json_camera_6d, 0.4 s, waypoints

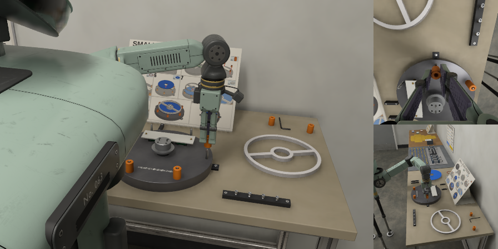R 62 30 1007, -4 89 45, -18 44 -88, 20. Base. Camera 589, 4 -89 -45
{"arm": {"position": [0.062, 0.030, 1.007], "rotation": [0.984, 0.114, -0.139, -0.176, 0.439, -0.881], "gripper": 0.020}, "base": [0.000, 0.000, 0.000]}

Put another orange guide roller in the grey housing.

{"arm": {"position": [0.061, 0.052, 1.018], "rotation": [0.984, 0.114, -0.140, -0.176, 0.438, -0.881], "gripper": 0.014}, "base": [0.000, 0.000, 0.000]}
